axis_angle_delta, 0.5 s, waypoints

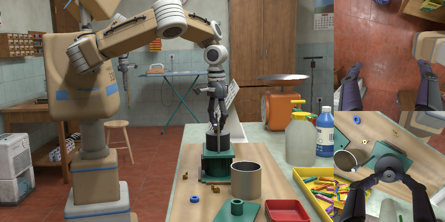R 446 -287 199, 0 0 -100, -20 98 0, 25, tips 0 -22 146, 0 20 147. L 166 714 231, 0 0 -100, 0 -100 0, 126, tips 0 75 146, 0 -74 147. Base. Camera 117 -1365 470, 14 97 -19, 99 -15 -5

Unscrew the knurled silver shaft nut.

right position: -0.1 0.1 0.1; rotation: 0.00 0.00 1.00 50.9; gripper: 0.6; thumb: 0.0 1.6 -0.7; index: 0.0 -2.3 -1.0
left position: 0.0 0.0 0.0
base: 0.0 0.0 0.0
